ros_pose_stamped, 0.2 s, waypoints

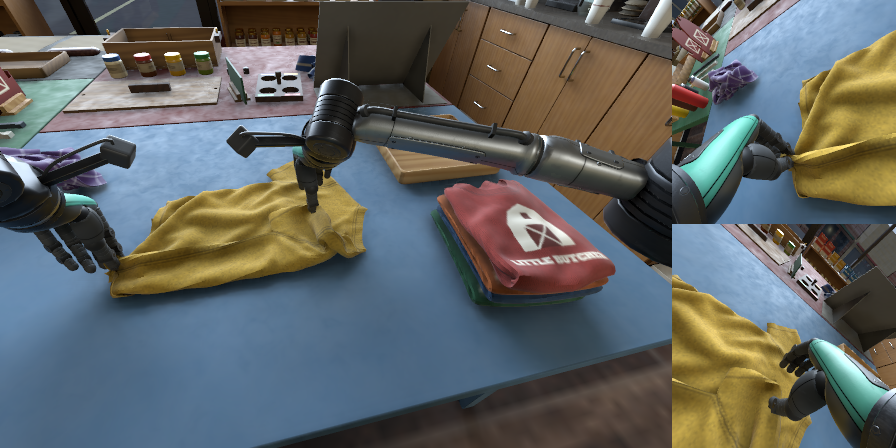R 608 -9 50, 5 1 -100, 99 15 5, 47, tips 15 16 125, 21 78 125, 4 78 125, -12 78 121, -28 81 109. L 498 289 31, -15 -8 -98, -86 -48 18, 0, tips 15 -40 125, 23 -51 126, 3 -50 125, -13 -47 122, -28 -48 110. Base. Head -6 30. Camera 205 -9 377, 70 -9 -71, -10 -99 3
right_pose: {position: {x: 0.6075, y: -0.0093, z: 0.0497}, orientation: {x: 0.651, y: 0.758, z: 0.019, w: 0.015}}
right_gripper: {position: 0.0472}
right_thumb: {thumb_x: 0.0146, thumb_y: 0.0160, thumb_z: 0.1246}
right_index: {index_x: 0.0210, index_y: 0.0781, index_z: 0.1255}
right_middle: {middle_x: 0.0038, middle_y: 0.0783, middle_z: 0.1255}
right_ring: {ring_x: -0.0124, ring_y: 0.0785, ring_z: 0.1214}
right_little: {little_x: -0.0277, little_y: 0.0808, little_z: 0.1092}
left_pose: {position: {x: 0.4983, y: 0.2886, z: 0.0310}, orientation: {x: 0.858, y: -0.506, z: -0.045, w: 0.076}}
left_gripper: {position: 0.0000}
left_thumb: {thumb_x: 0.0150, thumb_y: -0.0403, thumb_z: 0.1248}
left_index: {index_x: 0.0231, index_y: -0.0513, index_z: 0.1260}
left_middle: {middle_x: 0.0033, middle_y: -0.0499, middle_z: 0.1252}
left_ring: {ring_x: -0.0127, ring_y: -0.0468, ring_z: 0.1217}
left_little: {little_x: -0.0275, little_y: -0.0485, little_z: 0.1096}
base: {forward: 0.0000, left: 0.0000, turn_left: 0.000}
head: {pan: -0.105, tilt: 0.521}

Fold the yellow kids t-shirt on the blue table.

right_pose: {position: {x: 0.6113, y: -0.0047, z: 0.0322}, orientation: {x: 0.677, y: 0.735, z: 0.015, w: 0.018}}
right_gripper: {position: 0.0474}
right_thumb: {thumb_x: 0.0146, thumb_y: 0.0158, thumb_z: 0.1246}
right_index: {index_x: 0.0210, index_y: 0.0783, index_z: 0.1255}
right_middle: {middle_x: 0.0038, middle_y: 0.0776, middle_z: 0.1255}
right_ring: {ring_x: -0.0124, ring_y: 0.0778, ring_z: 0.1215}
right_little: {little_x: -0.0277, little_y: 0.0801, little_z: 0.1092}
left_pose: {position: {x: 0.4985, y: 0.2881, z: 0.0308}, orientation: {x: 0.857, y: -0.507, z: -0.046, w: 0.076}}
left_gripper: {position: 0.0002}
left_thumb: {thumb_x: 0.0168, thumb_y: -0.0597, thumb_z: 0.1176}
left_index: {index_x: 0.0199, index_y: -0.0398, index_z: 0.1218}
left_middle: {middle_x: 0.0041, middle_y: -0.0444, middle_z: 0.1225}
left_ring: {ring_x: -0.0126, ring_y: -0.0472, ring_z: 0.1216}
left_little: {little_x: -0.0274, little_y: -0.0492, little_z: 0.1095}
base: {forward: 0.0000, left: -0.0001, turn_left: 0.000}
head: {pan: -0.104, tilt: 0.518}
